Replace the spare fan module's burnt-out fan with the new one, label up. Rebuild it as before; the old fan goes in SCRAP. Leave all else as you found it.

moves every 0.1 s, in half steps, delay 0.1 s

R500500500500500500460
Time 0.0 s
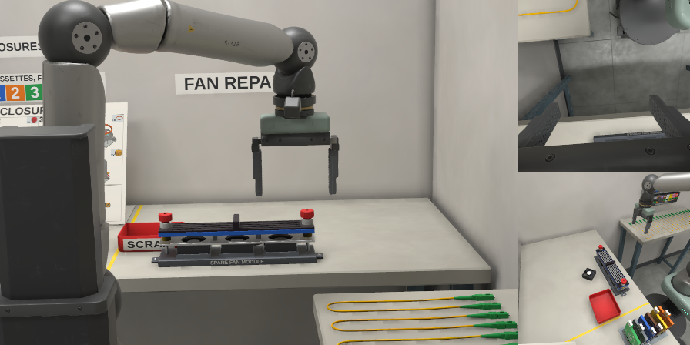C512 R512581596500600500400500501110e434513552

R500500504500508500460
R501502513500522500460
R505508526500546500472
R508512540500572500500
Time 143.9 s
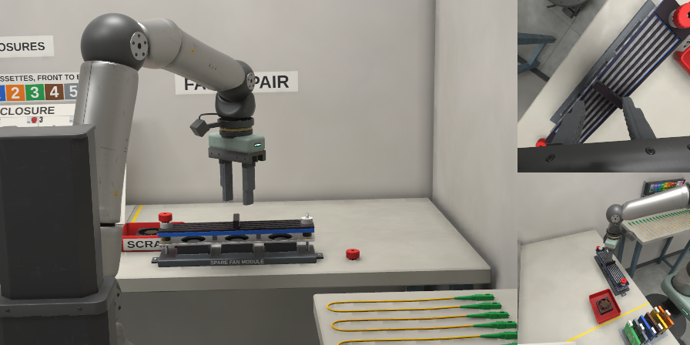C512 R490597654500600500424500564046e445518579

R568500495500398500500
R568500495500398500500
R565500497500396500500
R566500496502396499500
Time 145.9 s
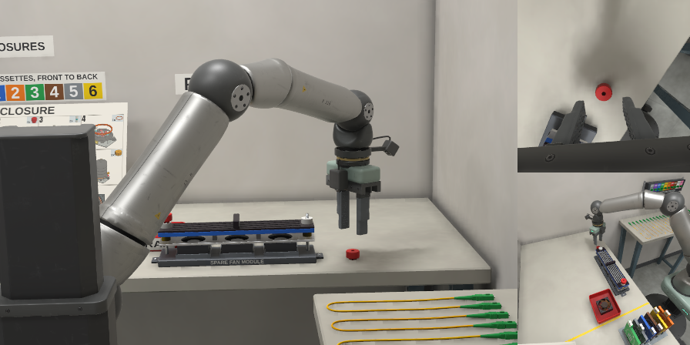C512 R543612651500600500551500414046e483536586

R500512500
R500526500
R500542500
R500552500
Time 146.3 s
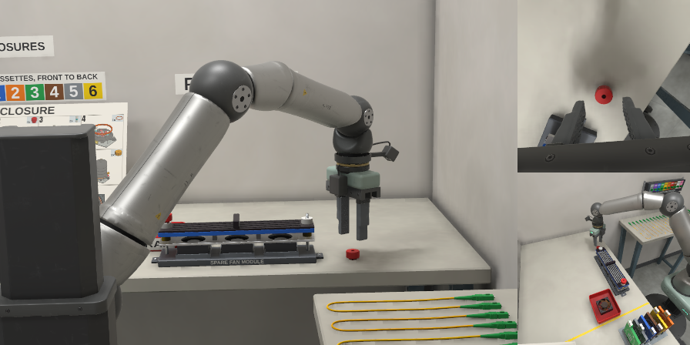C512 R543618651500600500551500414046e484537586

R500548500
R500534500
R500516500
hold
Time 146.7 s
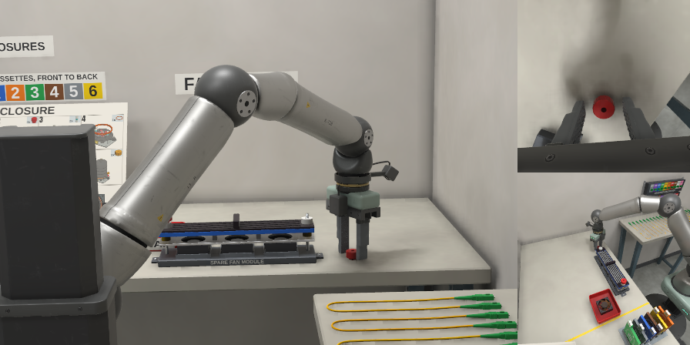C512 R543626651500600500551500414046e485539587

hold
R500500500500500500468
hold
hold
hold
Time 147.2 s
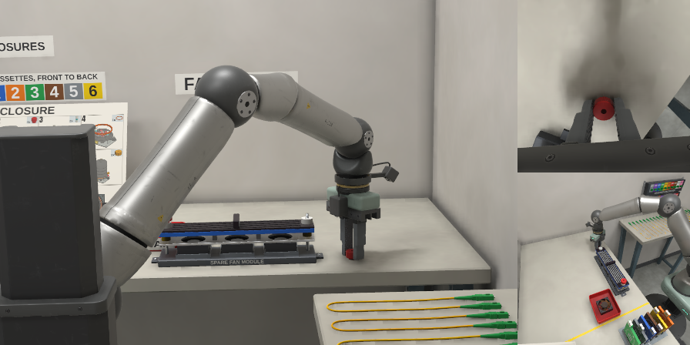C512 R543626651500600500551500414024e485539587

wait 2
R500488500
R500474500
R500450500
R500432500
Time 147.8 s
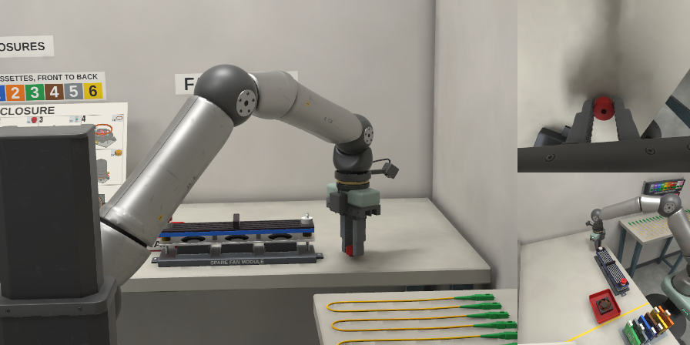C512 R543622651500600500551500414024e484538587

R500418500
R496412502500498500500
R478422506500488500500
R456444509500478500500
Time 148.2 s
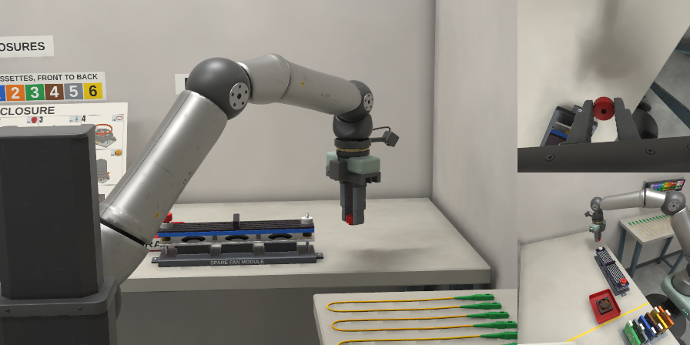C512 R543606651500600500551500414024e482535585

R436468514500470500500
R426490517500464500500
R429502518500464500500e475480485
R442508513500472500500e495490480
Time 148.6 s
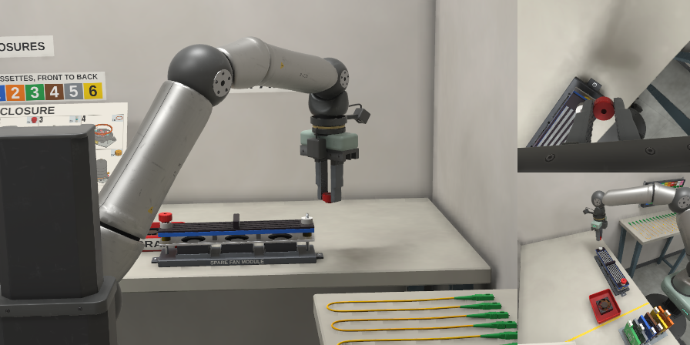C512 R530598654500600500569500427024e474530583

R466514507501484502500e504496485
R486520502501492502500e506500495
R496514502
hold
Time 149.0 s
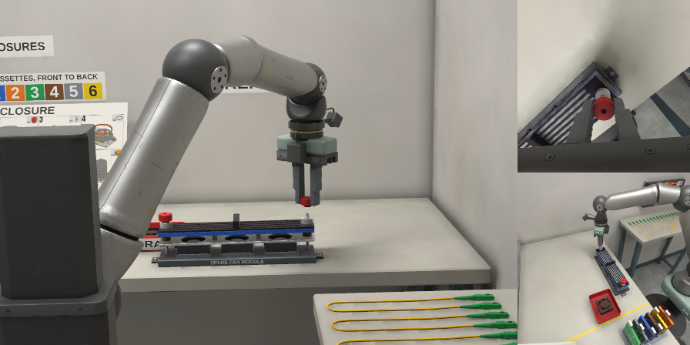C512 R522600656500600500579500438024e474528580

R500500500
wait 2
R500506500
R503512501
R503514501
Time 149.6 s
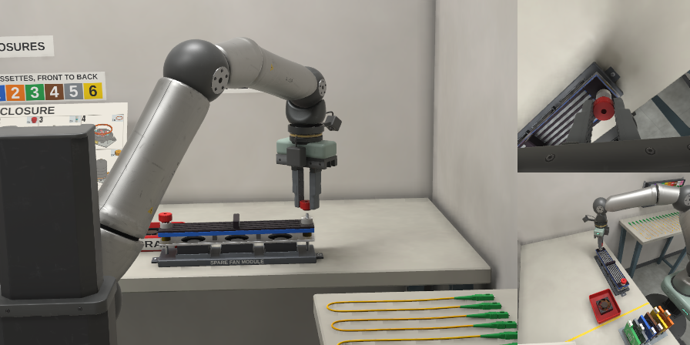C512 R522602656500600500579500438024e474529580

R500514500
R500512500
R500510500
R500506500
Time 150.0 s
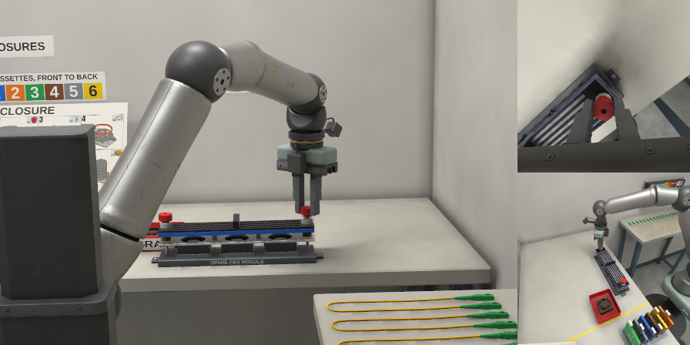C512 R522605656500600500579500438024e475529580

hold
hold
R500502500500538500500
R500504500500578500500
R500504500499600498500
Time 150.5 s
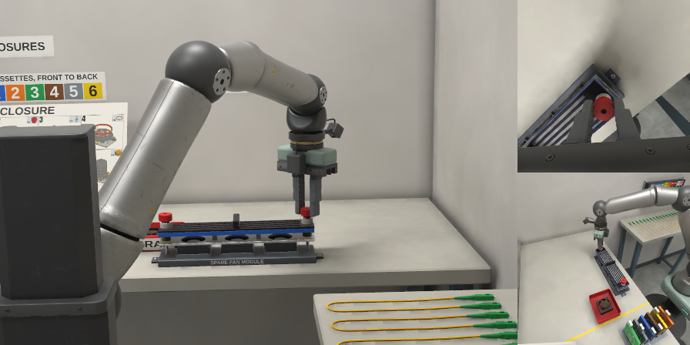C512 R522605656500600500565501424024e473529581

R500502500500606500500
R500502500500610500500
R500502500498610501500
R500502500498610501500
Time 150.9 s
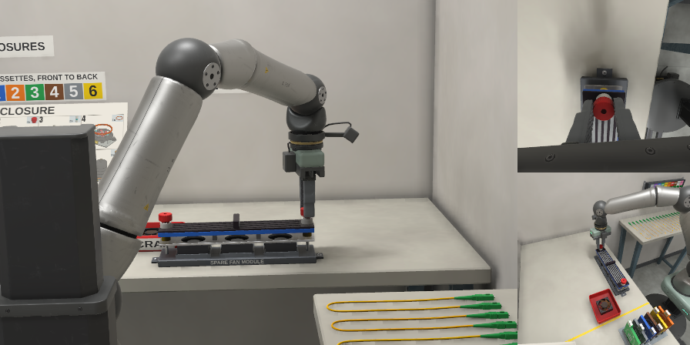C512 R522605656500600500501500400024e470528583

R500502500500608500500
R500502500500608500500
R500502500498610501500
R501502502500610500500
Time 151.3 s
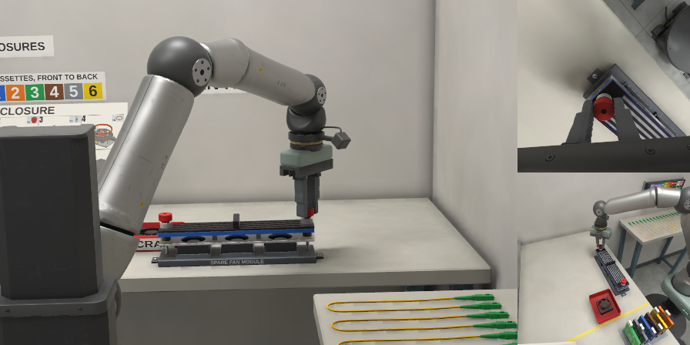C512 R522605656500600500420500440024e466527587

R501502502500608500500
R501502502500608500500
R501502502500610500500
R501502502500610500500
